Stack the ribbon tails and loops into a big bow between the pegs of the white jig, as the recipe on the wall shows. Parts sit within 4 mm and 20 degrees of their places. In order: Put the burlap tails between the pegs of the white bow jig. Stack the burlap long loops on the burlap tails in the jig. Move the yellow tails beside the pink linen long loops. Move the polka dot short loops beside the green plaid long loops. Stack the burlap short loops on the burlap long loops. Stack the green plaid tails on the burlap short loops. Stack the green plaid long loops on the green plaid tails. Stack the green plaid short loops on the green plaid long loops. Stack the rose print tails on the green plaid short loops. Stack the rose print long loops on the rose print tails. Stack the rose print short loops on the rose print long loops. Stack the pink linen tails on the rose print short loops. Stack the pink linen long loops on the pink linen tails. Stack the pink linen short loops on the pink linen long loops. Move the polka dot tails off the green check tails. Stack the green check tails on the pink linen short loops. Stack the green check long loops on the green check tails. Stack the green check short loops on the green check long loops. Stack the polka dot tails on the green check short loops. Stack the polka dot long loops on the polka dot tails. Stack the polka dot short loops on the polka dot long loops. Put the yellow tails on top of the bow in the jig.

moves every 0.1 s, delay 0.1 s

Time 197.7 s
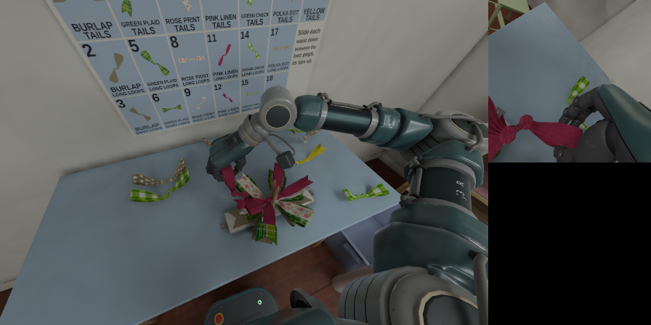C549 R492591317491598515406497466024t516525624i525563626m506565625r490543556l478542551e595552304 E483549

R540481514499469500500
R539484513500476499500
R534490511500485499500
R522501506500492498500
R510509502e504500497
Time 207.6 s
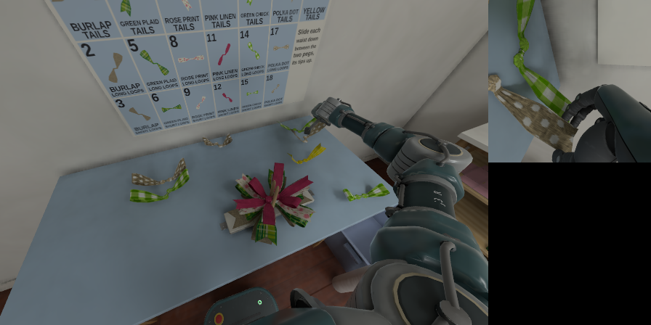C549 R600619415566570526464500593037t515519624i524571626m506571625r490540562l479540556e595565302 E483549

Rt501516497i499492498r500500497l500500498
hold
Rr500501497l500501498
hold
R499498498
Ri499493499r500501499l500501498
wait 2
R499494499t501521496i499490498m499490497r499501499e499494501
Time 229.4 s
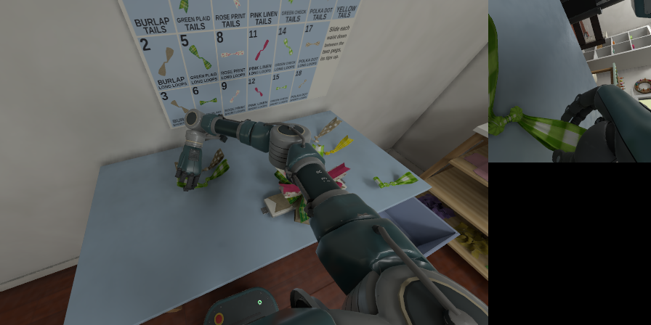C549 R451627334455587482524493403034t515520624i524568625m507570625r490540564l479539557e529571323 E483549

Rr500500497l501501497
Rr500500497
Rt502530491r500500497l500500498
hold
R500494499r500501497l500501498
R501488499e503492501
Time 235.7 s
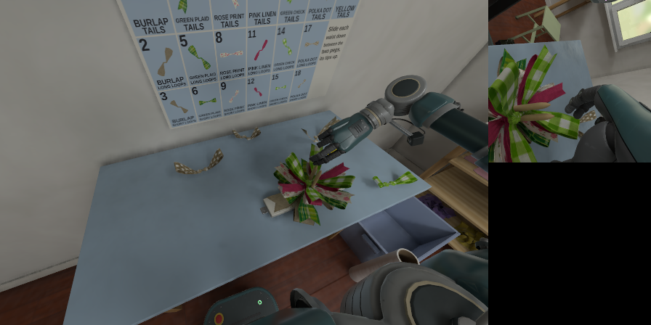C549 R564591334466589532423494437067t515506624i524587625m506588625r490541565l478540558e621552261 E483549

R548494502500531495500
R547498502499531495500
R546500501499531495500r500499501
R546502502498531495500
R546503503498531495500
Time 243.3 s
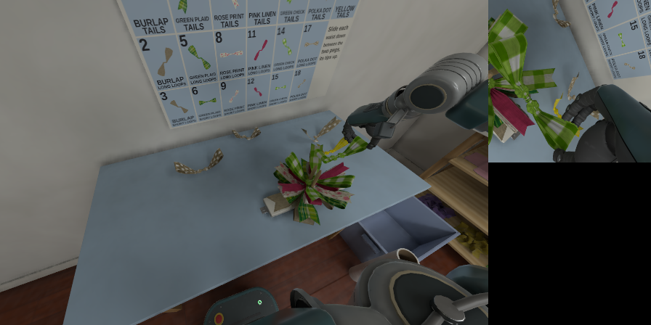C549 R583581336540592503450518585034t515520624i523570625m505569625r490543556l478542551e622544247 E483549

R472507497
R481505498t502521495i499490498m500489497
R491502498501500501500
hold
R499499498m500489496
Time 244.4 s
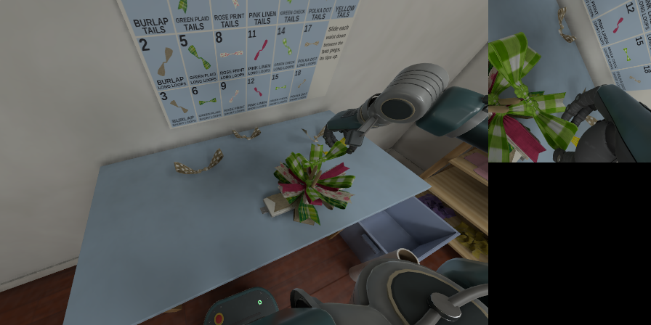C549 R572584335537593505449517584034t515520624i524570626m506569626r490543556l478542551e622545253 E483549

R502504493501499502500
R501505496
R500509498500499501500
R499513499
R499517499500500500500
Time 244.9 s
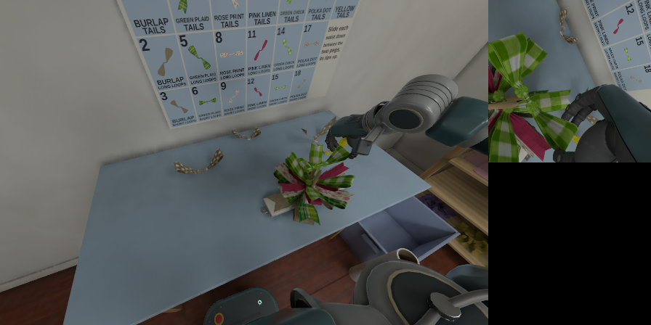C549 R574587333535594506447514584034t515520624i524570626m506569626r490543556l478542551e622543247 E483549

R499521499
R499525499
R499526499
R499523499
R499517499
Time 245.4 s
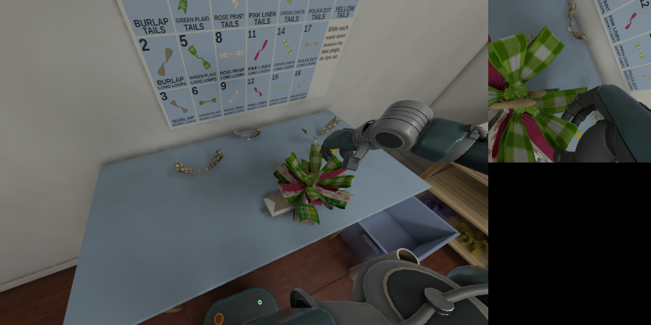C549 R574599332535594506447514584034t515520624i524570626m506569626r490543556l478542551e622542247 E483549

R499510499
R499505499
R499502499
R499501499
hold
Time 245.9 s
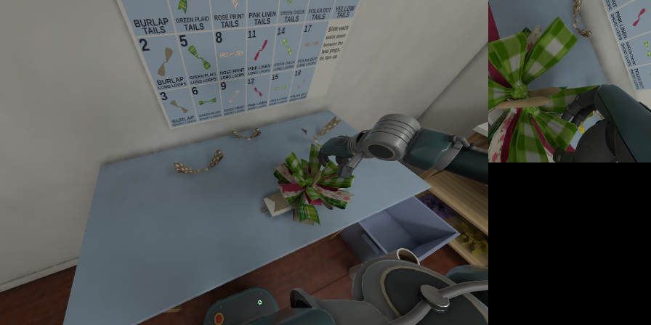C549 R574604332535594506447514584034t515520624i524570626m506569626r490543556l478542551e622542248 E483549

Rt503520495
Rt502515497i499492498m500491497
Rt501505499i500497499m500497499
R499500499t499500500i500501500m500501500
Rt499499500i500502500m500502500
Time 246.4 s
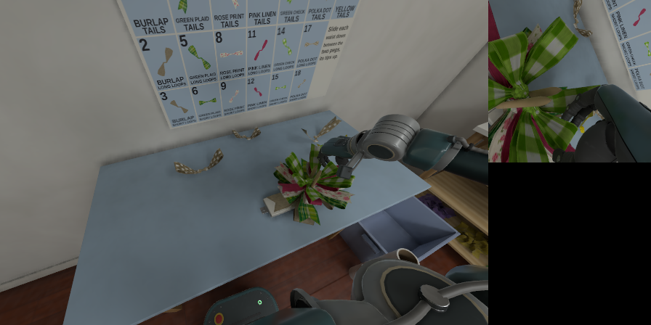C549 R574605332535594506447514584035t515519624i524570625m506569626r490543556l478542551e622542248 E483549

Rt500499500i500502500m500502500
R499499499t500498500i500502500m500502500
R499497499t500495500i500506500m500507500r500499501l500499501
R499492500t500491500i500510500m500512500r500499502
R499488501t500489500i500513500m500514500r500498506l501498505
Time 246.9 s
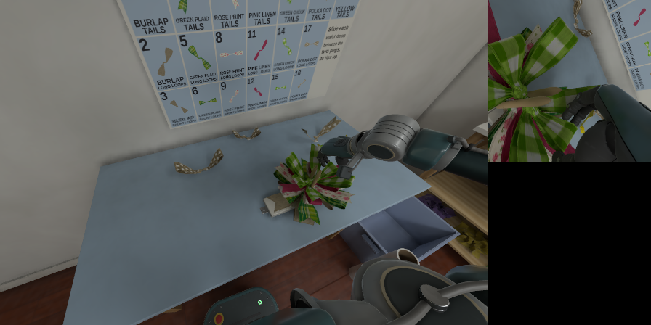C549 R574604332535594506447514584043t515516624i524575625m506574626r490543556l478541551e622542248 E483549

R503482509t500493500m500509499r500499504l501499504
R508478519r500499506
R514476531501501499500r500499505l500500502
R517478540503502497500
R521485549506503495500l500500502
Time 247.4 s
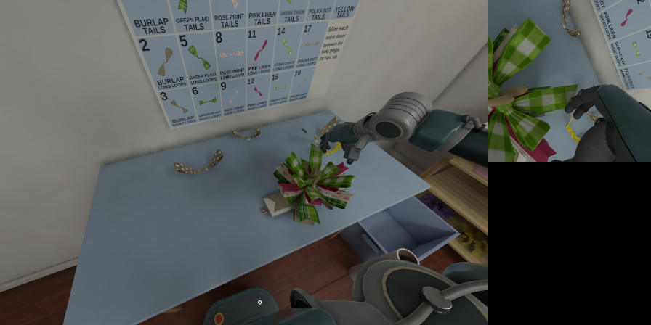C549 R577595340535593506448514584066t515506624i524587625m506587625r490541564l478540556e622544252 E483549

R523495554508504493500r500500501
R524507556509504491500l500500502
R524515555510504491500
R524520554510505491500l501500501
R523522553510505490500l501500501
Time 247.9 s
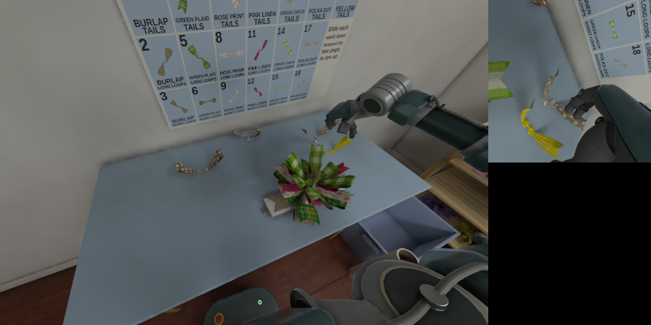C549 R590595368547587515454509589066t515506624i524587625m506587625r490540566l478539559e619552268 E483549

R523523554510505490500e484519533
R523521554510504490500
R524516556509504490500
R524513554507503491500
R521508547505502494500
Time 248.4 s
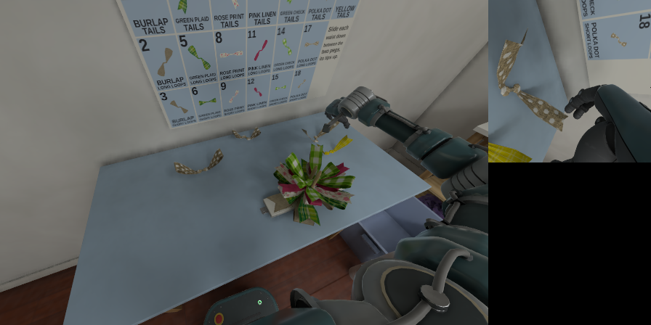C549 R604605398562575523463502593066t515506624i524587625m506587625r490540566l479539559e609563286 E483549

R516504537504501497500
R511504524
R506505513
R502503505501500499500
hold
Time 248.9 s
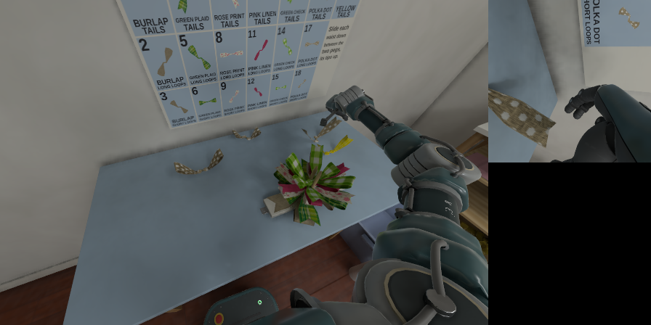C549 R613609415567570525465500594066t515506624i524587625m506587625r490540566l479539559e598568299 E483549

hold
hold
hold
R500499498
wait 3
R500508499t500505500i500495500m500495500
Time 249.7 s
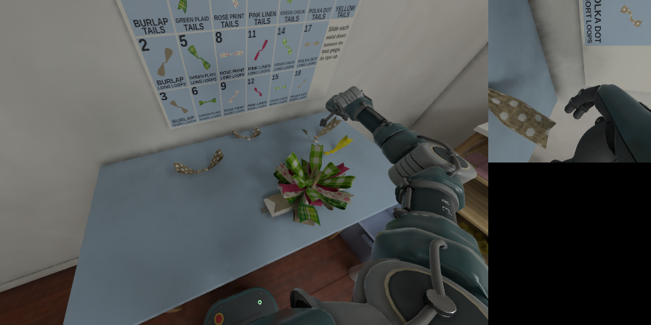C549 R613610416567570525465499594066t515506624i524587625m506587625r490540566l479539559e597568299 E483549

R500517499
R499521498t500505500i500495500m500495500
R499517498t500504500i500495500m500495500
R499511498t500504500i500495500m500495500
R499505498t500504500i500495500m500495500
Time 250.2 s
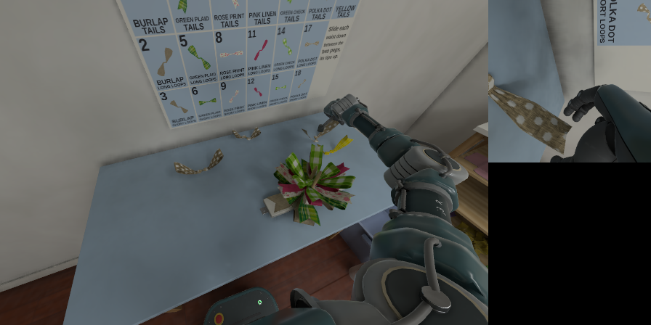C549 R613617416567570525465499594054t515512624i524581626m506581625r490540566l479539559e596571300 E483549

Rt500504500i500495500m500495500
R499499498t500504500i500495500m500495500
Rt500504500i500494500m500495500
Rt500504500i500494500m500495500
Rt500499500i500497500m500495500
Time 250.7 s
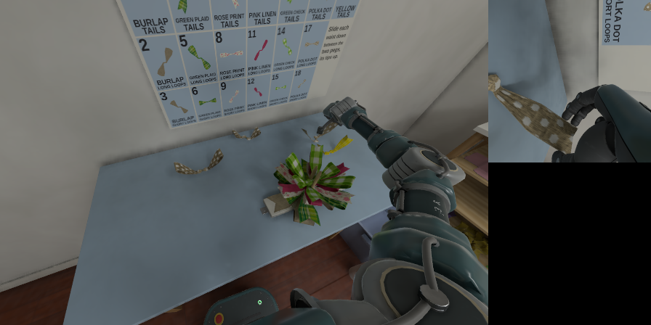C549 R613619416567570525465499594041t515517624i524573626m506573625r490540566l479539559e596572300 E483549

Rt500503500m500499500
Rt501510499i499497499m500498499r500500498l500500499
Rt501516497i499494498m500497498r500500497l500500497
Rt501516497i499493498m500495498
Rt501515497i499491498m500492498r500500497l501500497
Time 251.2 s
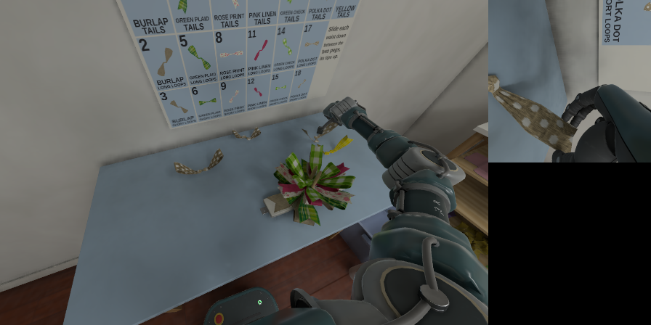C549 R613619416567570525465499594038t515519624i524571625m506572625r490540564l479539558e596572300 E483549

Rr500500497
Rl501501498
Rt501511498i499493499m500495499
R499499499t500504500i500498500m500498500r500500501l500500501
R499500499t500499500i500501500m500501500
Ri500502500m500502500
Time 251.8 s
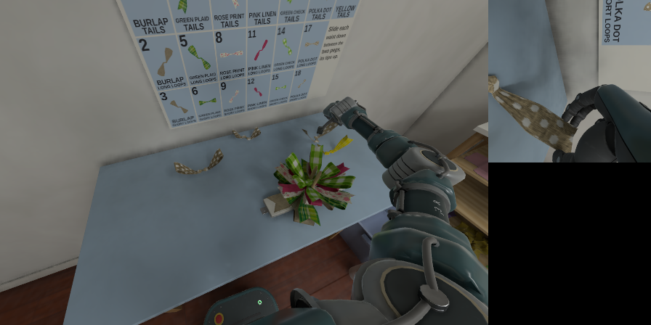C549 R613619416567570525465499594038t515518624i524571625m506571625r490540561l479540555e596572300 E483549

R499499498t500499500i500502500m500502500
R499497498t500498500i500503500m500503500
R500495498t500495500i500506500m500506500r500500501
R499491498t500490500i500512500m500511500r500500502l500500502
R499486498i500512500m500511500
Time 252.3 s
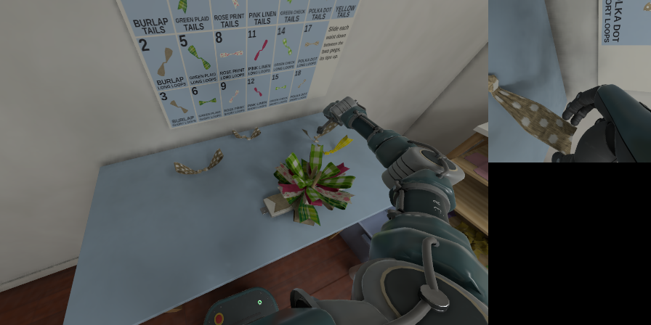C549 R613618416567570525465499594046t514515624i524576626m506576625r490540562l479540556e596572300 E483549

R499476498500499501500t501494500m500508500r500500502
R500470497i500503500r500500502l500500502
R501481497500499501500e503490499
R500498498e499498501
Rl500499501e498500501
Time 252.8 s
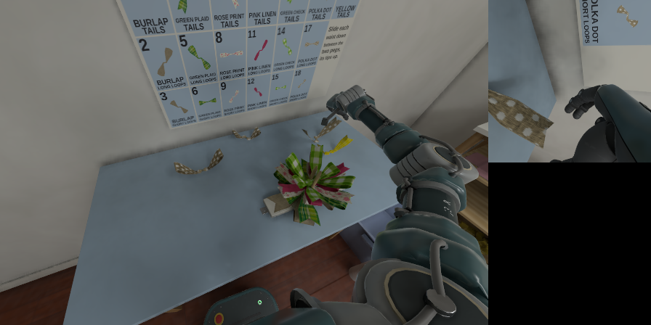C549 R613608416566571526464499593066t515506624i524588626m507587625r490540565l479540559e598568299 E483549

hold
hold
hold
R499499498
hold
R498504498t500505500i500496500m500495500
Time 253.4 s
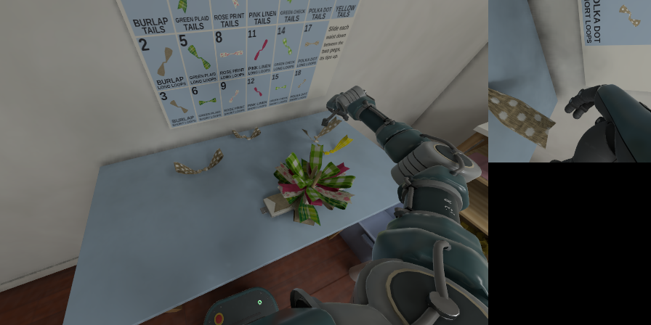C549 R614609416566571526464499593067t515506624i524588626m507587625r490540566l478539560e598567299 E483549

R497513497500500499500
R497519497i500496500m500495500
R498519498501500499500t500504500i500496500m500495500
R499513498501501499500t500504500i500495500m500495500
R498508498t500504500i500495500m500495500
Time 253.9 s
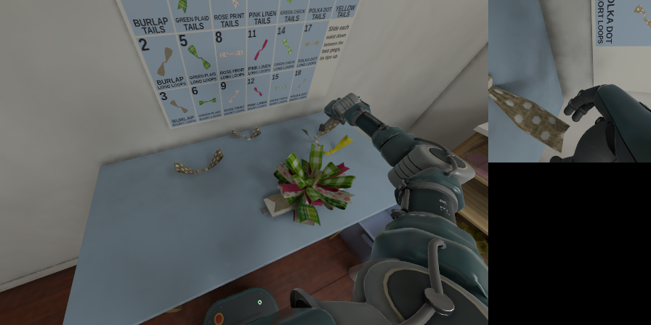C549 R613616415566570526464499593056t515511624i524583626m506581626r490540566l478539560e597570299 E483549

Rt500504500i500495500m500495500
R499500498t500504500i500495500m500494500
R500499498t500504500i500494500m500494500
Rt500504500i500494500m500494500
Rt499500500i500494500m500497500
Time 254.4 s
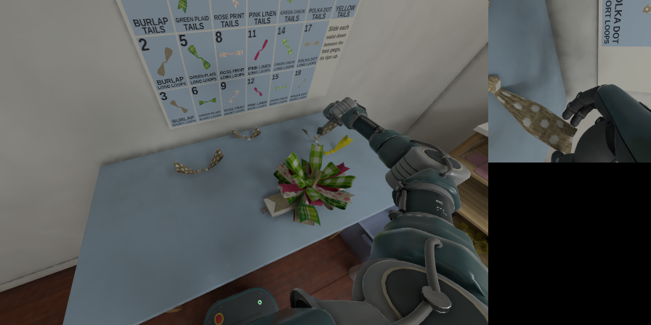C549 R613619415567569526465499594041t515517625i524574626m506573626r490540566l478539560e597571299 E483549

Ri500494500m500500499
Rt500506499i499498499m500497499l501500499
Rt501513498i499497499m500494498r500501498l501500498
Rt502518497i499495498m500492498r500500497l501500497
hold
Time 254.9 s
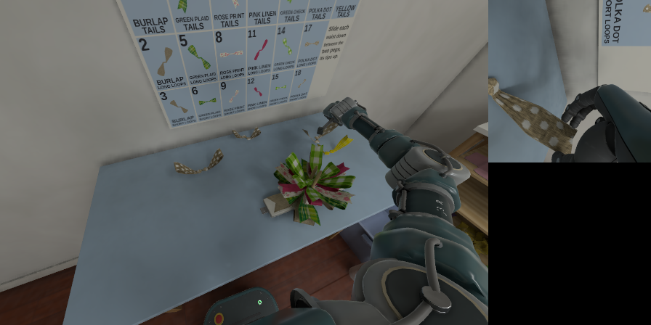C549 R613619415567569526465499594038t515517624i524571625m507570625r490540565l479539559e597571299 E483549

Ri499492499m499492498r500500497l501500497
Rr500500497
Rl500500497
R499496498t502520496i499490498m500490497r499500497
R499491498t502521495i499490497m500489496l500500498
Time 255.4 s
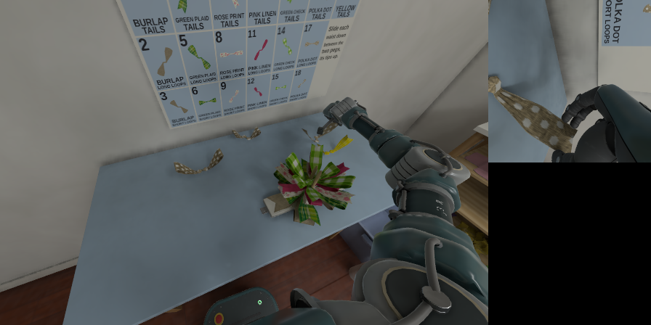C549 R613619415567569526465499594037t515518624i523570626m506570625r491540561l479539555e597571299 E483549

R497483495r500501497l500501498
R492475491r500501498
R486467485500497500500
R481460479500492500500
R478457474500484500500t501521496r500501499l500501499
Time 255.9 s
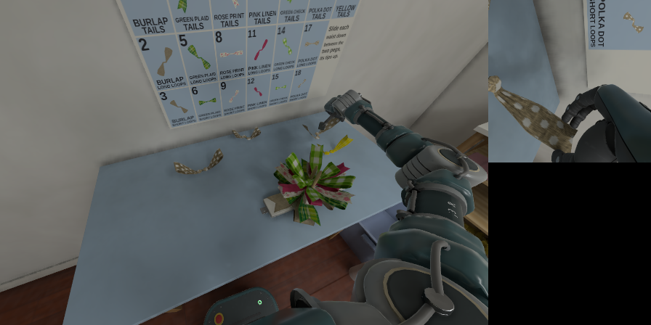C549 R610609412567569527463499593037t516518624i523570625m506570625r490541557l479540552e600567296 E483549

R476456470500475500500
R475459468500469500500
R474463467500467500500r499502499l500501499
R473469467500466500500
R472473467500465500500
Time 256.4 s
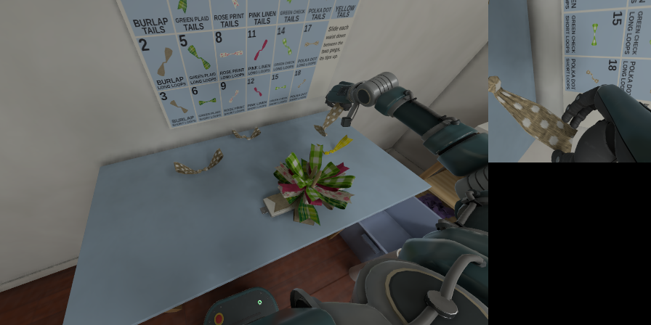C549 R597589399549570552427500569037t516518624i523570625m506569625r490542556l478541551e613557280 E483549

R472475466500465500500
R471478465500465500500
R470480465500465501500
R469482465500465501500
R469484465500466501500
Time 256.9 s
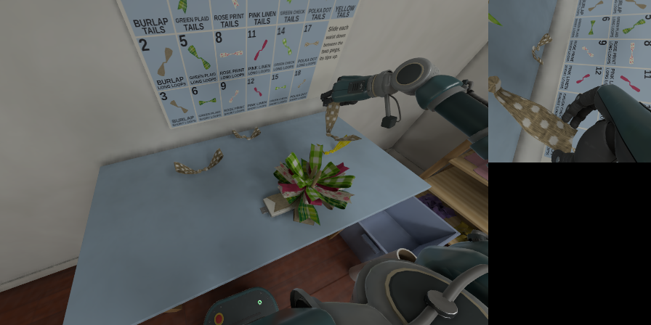C549 R581577382510570571401500514037t516518624i523570625m506569625r490543556l478542550e618552269 E483549

R469486465500466500500
R469488465500465500500
R468490466500465501500
R465495464500466501500t500522496
R462500461500467501500
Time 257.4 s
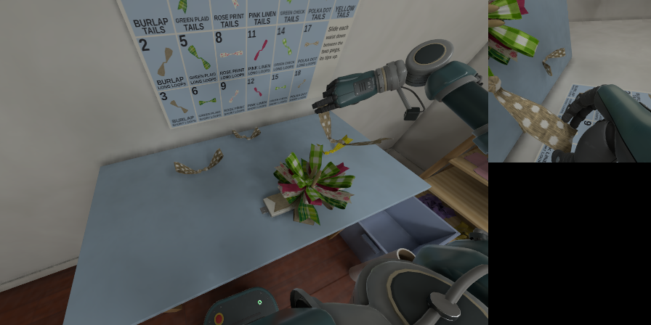C549 R563570365467570564411499454037t516518624i523570625m506569625r490543556l478542550e617553272 E483549

R462504461500473500500
R467507466500482500500
R474507473500490500500
R482506481
R489503489
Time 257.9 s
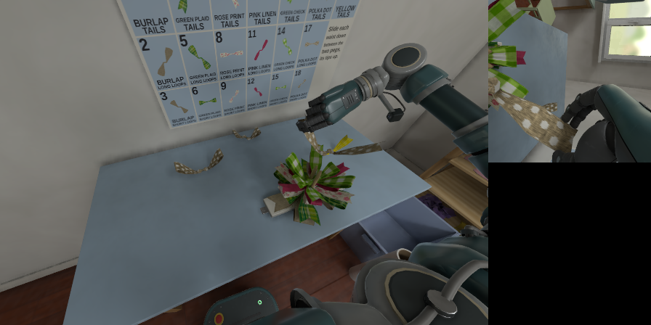C549 R545572346444569546436499423037t515518625i523570625m506570625r490543556l478542550e616554274 E483549

R495501495
hold
hold
R497500494
R495500489
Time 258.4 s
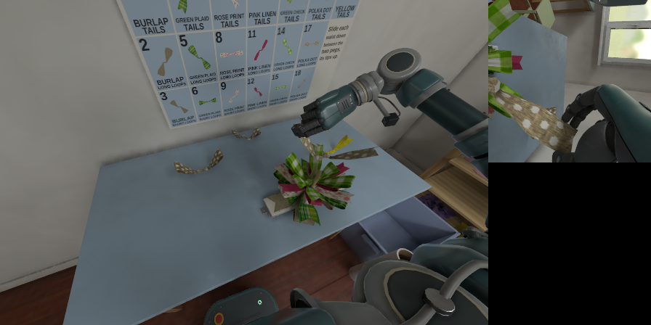C549 R542573344443569545437498423037t515518625i523570625m506570625r490543556l478542550e617554273 E483549

R493501486500501500500
R493502485
R494503488500501499500
R496505493
R498511496
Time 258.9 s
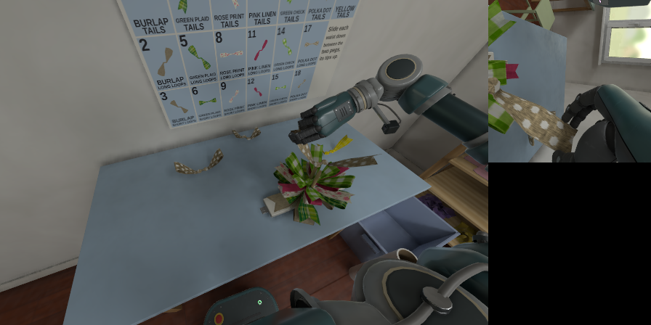C549 R540574338445570546436499424037t515518625i523570625m506570625r490543556l478542550e619551269 E483549

R499515498
R499518499
R499520499
R499523498
R499523498
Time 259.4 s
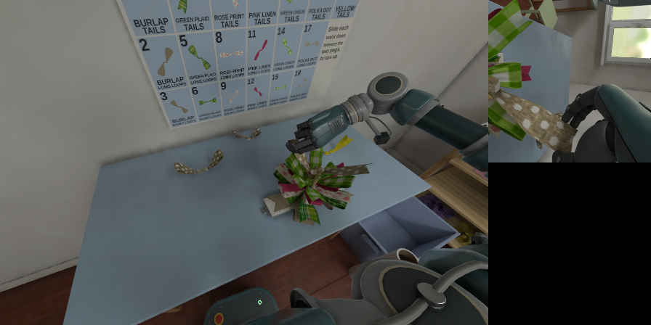C549 R539583338445570546436499424037t515518625i523570625m506570625r490543556l478542550e619551267 E483549

R499520499
R499515499
R500509498
R500505498
hold
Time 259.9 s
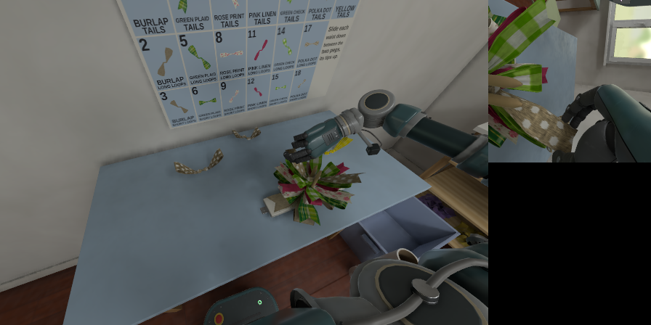C549 R540592337445570546436499424037t515518625i523570625m506570625r490543556l478542550e619551267 E483549

R499500499t502522495i500491498
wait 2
Rt501511498i499496499m500495498
R499500499t499500500i499500500m500499500
Rt500499500i499501500m500501500
Rt500499500i500502500m500502500
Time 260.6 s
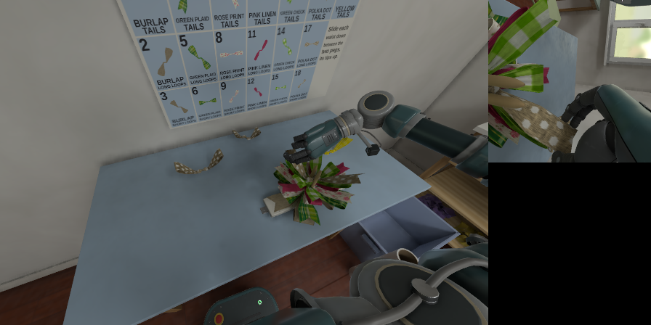C549 R540592338445570546436499424039t515516625i524571625m507570625r490543556l478542550e619551267 E483549

R499498498t500499500i500502500m500502500
R499497498t500498500i500503500m500503500
R499494499t500495500i500507500m500507500r500498504l500499503
R499491499t500498500r500499504
R499484499r500498507l501498506
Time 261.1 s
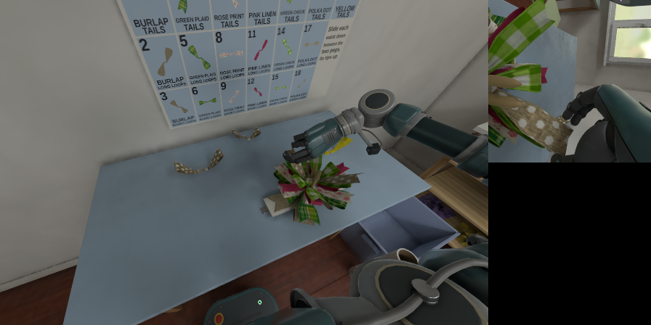C549 R540591338445570546435499424049t515513625i524577625m507577625r490542558l478541552e619551267 E483549

R500479498t500502500r500500504l501499503
R500480498r500500503
R499485499r500500502l500500502
R499492499r500500502
R499497499r500500502
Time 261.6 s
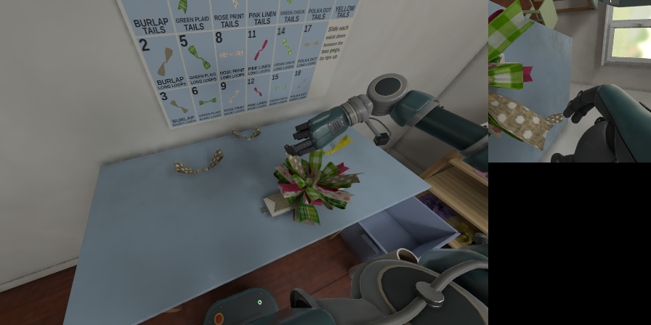C549 R540582338445570546436499424050t515514625i524579625m507579625r490541564l478539557e619551267 E483549

Rl501500502
Rr500499501
hold
Rr500499501
hold
R499500499
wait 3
B500504500
B499516500
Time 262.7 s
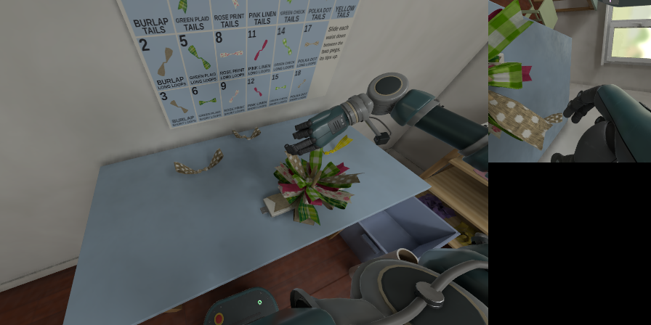C549 R540582338445570546436499424050t515514625i524579625m507579625r490540566l479539559e619551267 E483549

B498533500
B497546500
B497549500
R498499498 B497541501
B498525500
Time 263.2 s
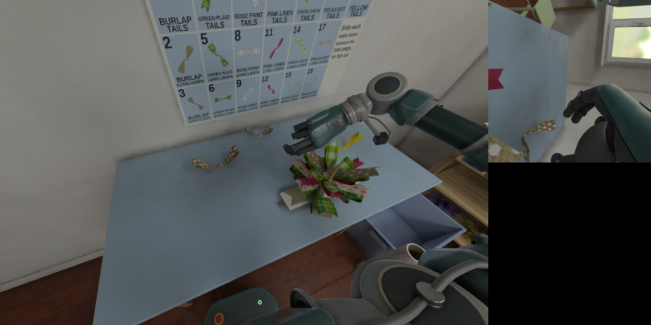C549 R539582337445570546436499423050t515514625i524579625m507579625r490540566l479539559e622551268 E483549

hold
hold
hold
hold
hold
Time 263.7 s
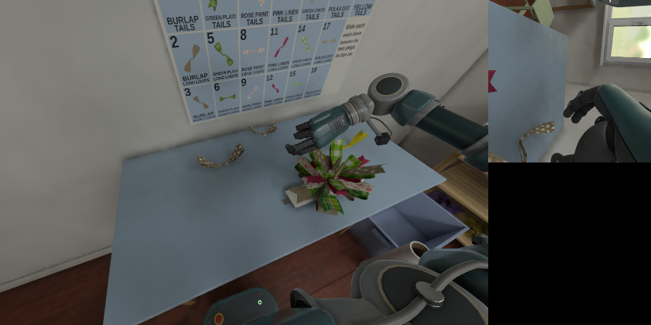C549 R540583338444570546435498424050t515514625i524579625m507579625r490540566l479539559e618551267 E483549

hold
hold
hold
hold
hold
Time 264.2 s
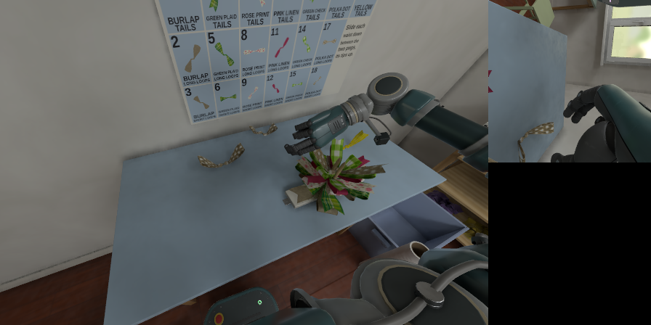C549 R539582338445570546436499424050t515514625i524579625m507579625r490540566l479539559e619551267 E483549

R492499504t500498500i500502500m500502500
R484499510500502500500t500492500i500508500m500508500
R475500516499509499500i500508500m500508500
R472500519499517498500
R471500517498524497500
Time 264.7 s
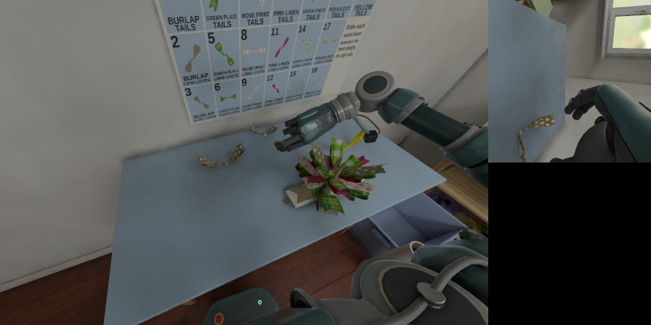C549 R534583342448571548432499427062t515508625i524586625m507585625r490540566l479539559e617554272 E483549

R473501515497529497500
R474501514497532498500
R474501514497532499500
R474502514496532499500
R474503515496532500500
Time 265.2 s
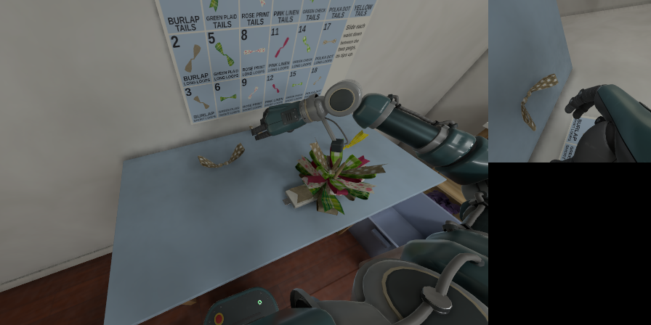C549 R520584353483576562403500474066t515506625i524587625m507587625r490540566l479539559e614558280 E483549

R475504515496532500500
R476506515497532500500
R477510515497533501500
R478512515497533502500
R480515513496533502500e458512534
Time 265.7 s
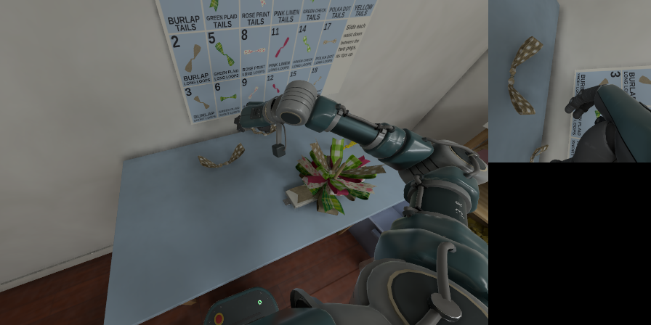C549 R510589361518581556405501530066t515506625i524587625m507587625r490540566l479539559e600565298 E483549

R482517512496533501500
R484519511497533502500
R486522511497532502500
R487525510498532503500
R487527510498531503500
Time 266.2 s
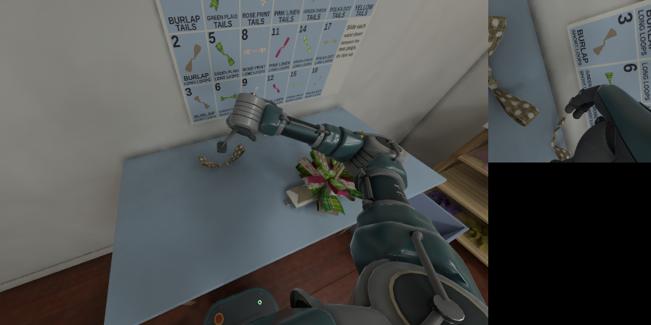C549 R502599367542585532437501578066t515506625i524587625m507587625r490540566l479539559e578572313 E483549

R487530509499525502500
R488530509499516501500
R491525506500508501500
R495517503
R498509500
